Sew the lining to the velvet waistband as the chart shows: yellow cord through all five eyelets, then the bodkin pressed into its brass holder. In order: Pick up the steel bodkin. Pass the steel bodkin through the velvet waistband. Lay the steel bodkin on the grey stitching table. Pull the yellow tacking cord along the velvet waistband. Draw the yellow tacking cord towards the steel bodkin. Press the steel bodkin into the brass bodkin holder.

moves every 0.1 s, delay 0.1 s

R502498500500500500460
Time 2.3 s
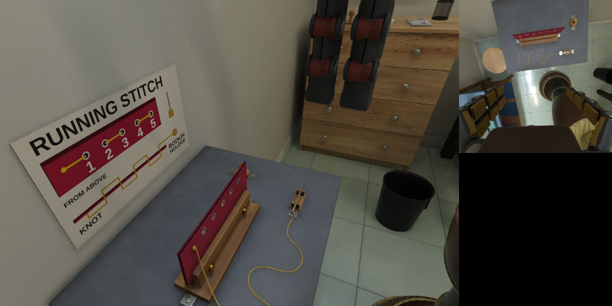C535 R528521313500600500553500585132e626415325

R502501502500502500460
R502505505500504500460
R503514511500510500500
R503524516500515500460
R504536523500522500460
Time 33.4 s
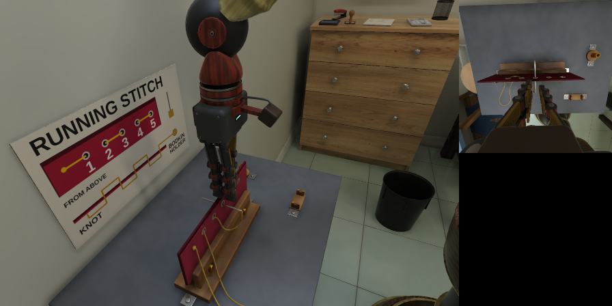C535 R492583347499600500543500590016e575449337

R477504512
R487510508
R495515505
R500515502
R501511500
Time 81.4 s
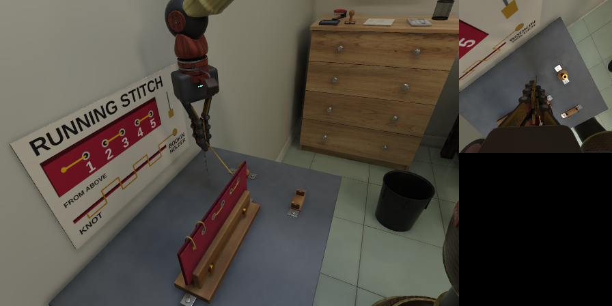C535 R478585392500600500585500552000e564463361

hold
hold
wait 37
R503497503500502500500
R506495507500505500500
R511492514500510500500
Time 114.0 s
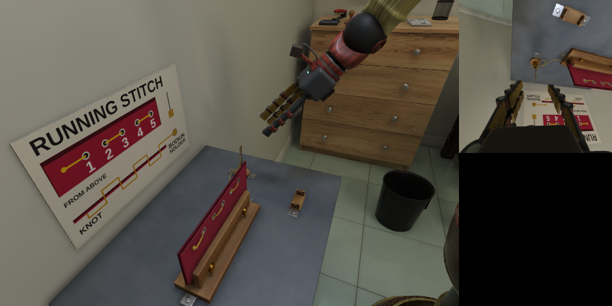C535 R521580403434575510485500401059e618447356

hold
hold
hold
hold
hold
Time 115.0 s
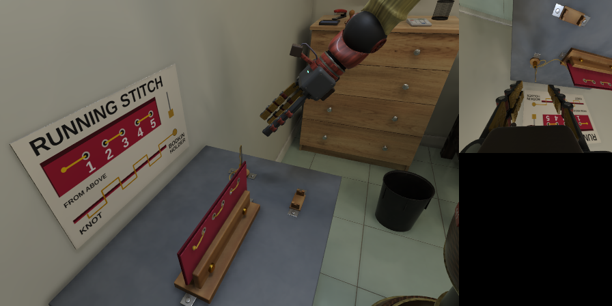C535 R521580403434575510485500401059e618447356

done
